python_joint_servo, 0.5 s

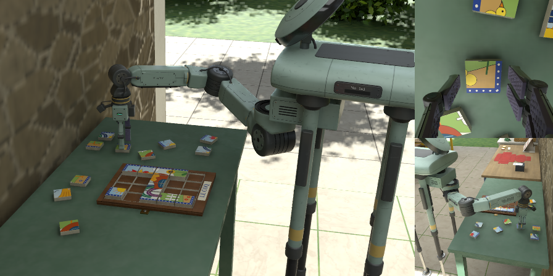R joints 47 103 -85 88 -77 96 23, 777 -20 878, -1 0 -100, 33 -94 0, 63. Torso joints 574. Base. Camera -66 1531 1676, 29 -87 -41, -94 -33 2
arm.servo_j([0.822, 1.804, -1.475, 1.530, -1.339, 1.680, 0.397])
arm.gripper.move(0.063)
torso.move(0.574)
base.move(0.000, 0.000, 0.000)

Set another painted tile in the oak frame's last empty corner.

arm.servo_j([0.828, 1.788, -1.487, 1.547, -1.354, 1.656, 0.403])
arm.gripper.move(0.043)
